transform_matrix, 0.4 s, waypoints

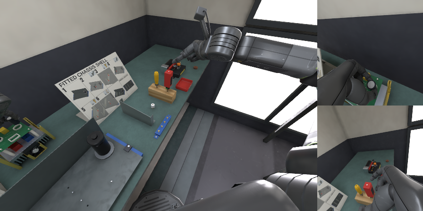R 537 -256 383, 55 54 -64, 70 -71 0, 47, tips 15 4 125, 15 89 125, 6 44 74, -10 40 66, -21 39 60. L 559 515 193, 42 2 -91, 6 -100 1, 10, tips 15 -29 124, 15 -63 125, 7 -45 64, -10 -42 56, -22 -42 51. Base. Head -16 47. Camera 59 -29 632, 66 -18 -73, -27 -96 -1
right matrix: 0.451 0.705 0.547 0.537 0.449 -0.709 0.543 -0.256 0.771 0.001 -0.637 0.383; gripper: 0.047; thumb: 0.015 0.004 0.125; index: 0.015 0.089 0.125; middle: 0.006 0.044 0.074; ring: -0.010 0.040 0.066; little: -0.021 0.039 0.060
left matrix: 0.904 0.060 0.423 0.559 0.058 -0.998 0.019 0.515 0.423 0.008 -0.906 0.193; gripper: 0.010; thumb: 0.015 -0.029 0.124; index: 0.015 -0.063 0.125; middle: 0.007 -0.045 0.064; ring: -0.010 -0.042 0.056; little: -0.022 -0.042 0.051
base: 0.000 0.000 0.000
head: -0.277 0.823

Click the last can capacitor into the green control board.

right matrix: 0.452 0.705 0.547 0.537 0.449 -0.709 0.544 -0.256 0.771 0.000 -0.637 0.383; ring: -0.010 0.040 0.065
left matrix: 0.903 0.072 0.423 0.558 0.067 -0.997 0.025 0.530 0.424 0.006 -0.906 0.178; gripper: 0.000; thumb: 0.017 -0.049 0.117; index: 0.019 -0.043 0.118
head: -0.276 0.822
